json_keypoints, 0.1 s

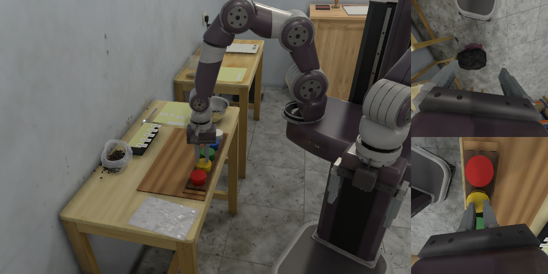R 258 -442 69, 1 -1 -100, 61 -79 1, 20. L 405 89 279, 0 0 -100, 0 100 0, 94. Base. Camera 934 162 755, -63 -55 -55, -63 77 -4
{"right": {"points": [256.8, -441.2, 189.2, 245.5, -426.7, 69.0, 269.9, -458.3, 69.5]}, "left": {"points": [405.3, 88.2, 399.2, 404.9, 145.5, 279.4, 404.9, 31.5, 279.1]}, "base": [0.0, 0.0, 0.000]}

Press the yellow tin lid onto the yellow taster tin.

{"right": {"points": [232.9, -459.4, 200.8, 230.7, -456.1, 79.2, 252.3, -489.3, 84.5]}, "left": {"points": [404.2, 89.6, 399.9, 404.0, 146.7, 280.0, 404.0, 32.7, 279.8]}, "base": [-0.2, -0.1, 0.000]}
